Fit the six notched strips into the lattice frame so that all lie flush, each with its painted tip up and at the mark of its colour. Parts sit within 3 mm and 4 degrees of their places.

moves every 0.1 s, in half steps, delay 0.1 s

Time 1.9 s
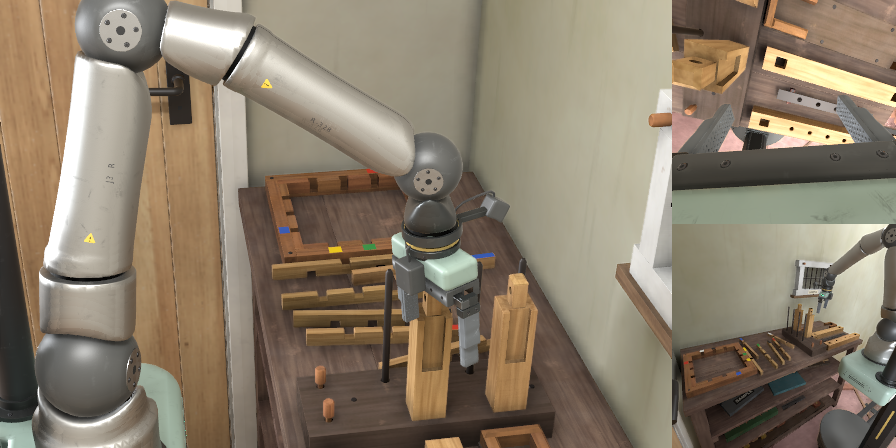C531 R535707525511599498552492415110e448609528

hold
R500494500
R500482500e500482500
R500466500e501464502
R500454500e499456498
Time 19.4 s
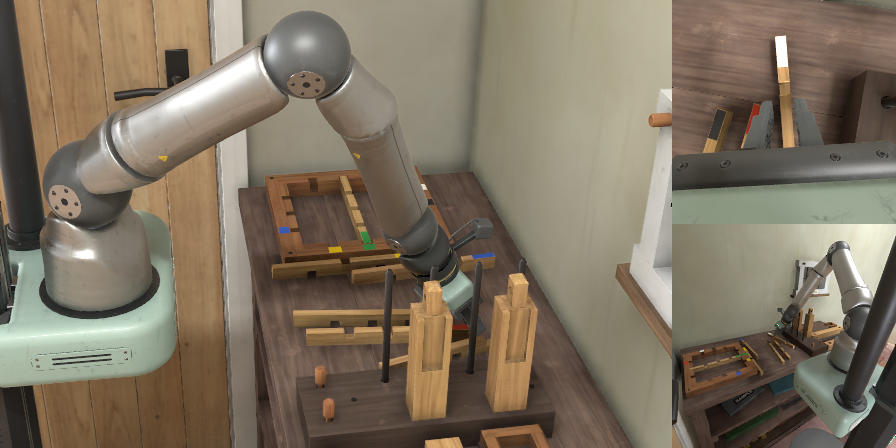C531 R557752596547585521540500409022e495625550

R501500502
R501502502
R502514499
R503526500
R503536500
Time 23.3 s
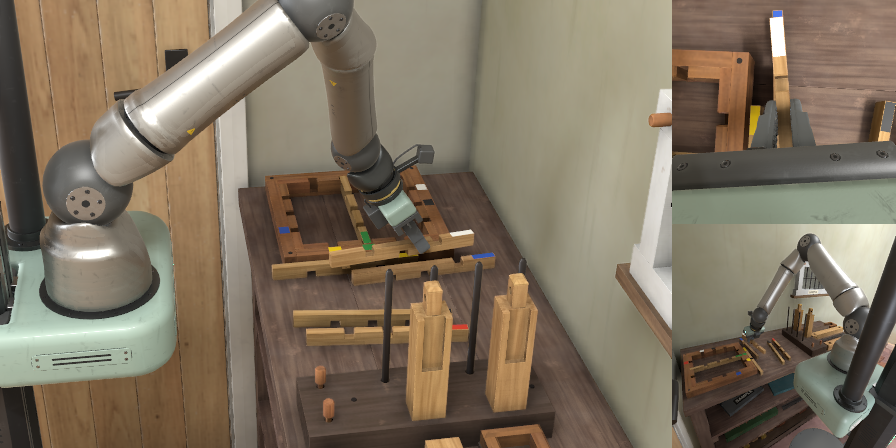C531 R538749654549586515528500404012e496625595

R459500616500506500500
R459500616500508500500
R462500616502508499500
R461500615500506500500
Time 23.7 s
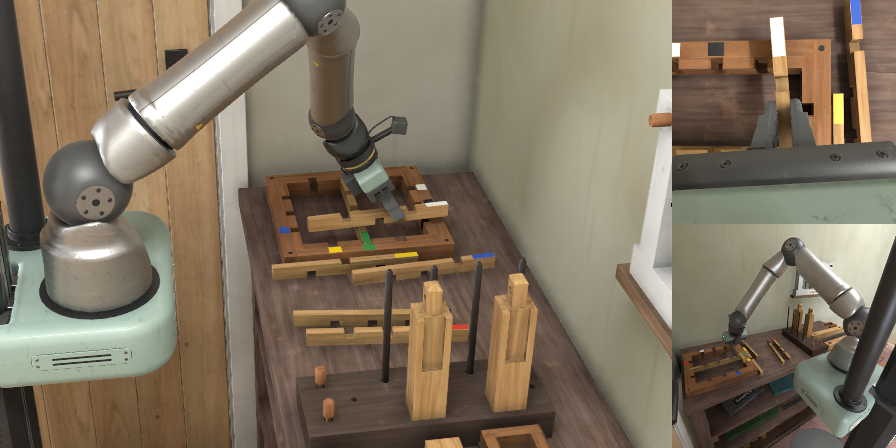C531 R529749680550586512523500403012e493631613

R461500615500506500500e487546574
R463504610502506499500e483550572
R470510591502506499500e482548565
R476516570500504500500
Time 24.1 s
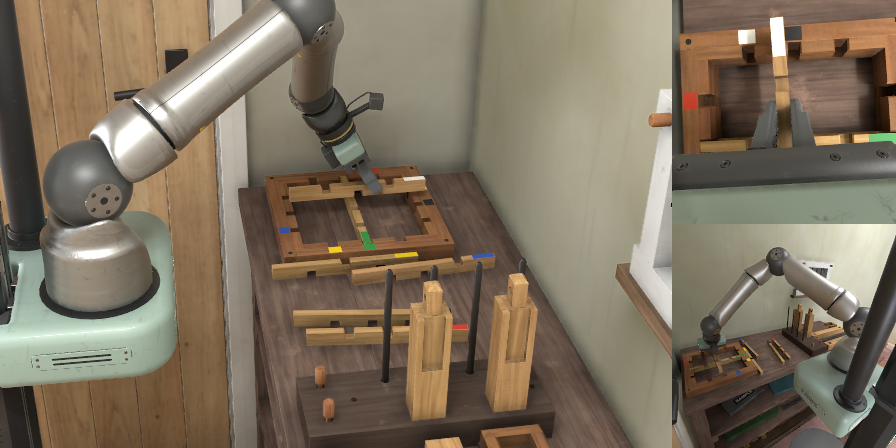C531 R521750704551586509518500402012e489642629

R487516540500502500500
R493512516
R498504504
hold
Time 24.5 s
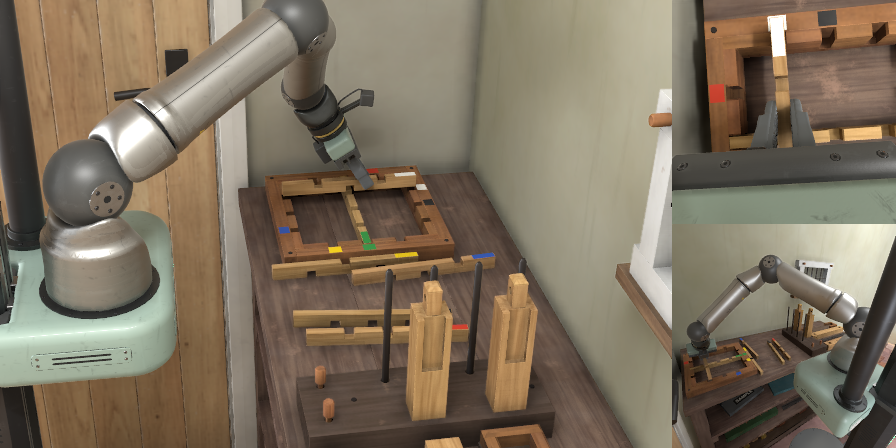C531 R519753709551585508517500401012e488646634

hold
R500500500
hold
R501502502
R501504502
R501508502500502500500
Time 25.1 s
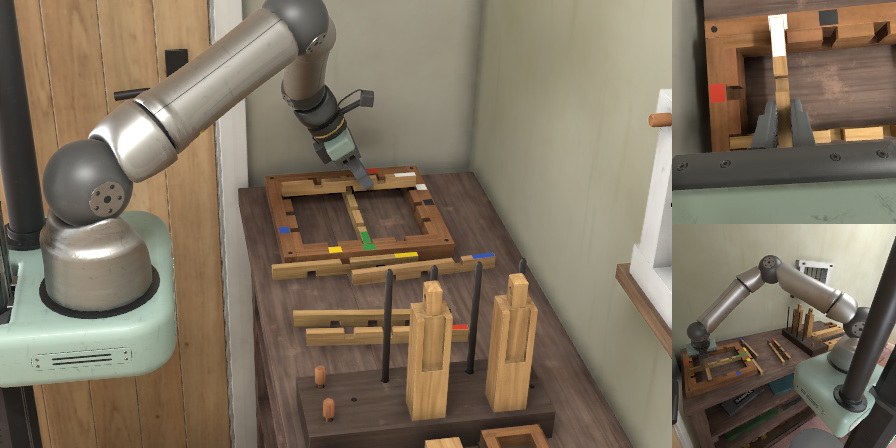C531 R519753709551586509517500401012e488646634

R500510500
R500512500
R500510500
R500510500
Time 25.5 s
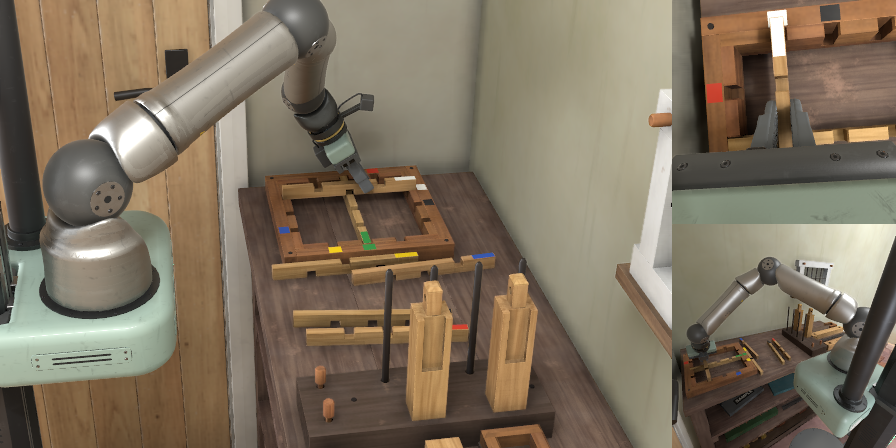C531 R519755710551586508516500401012e488648635

R500510500
R502512499
R500512500
R500510500
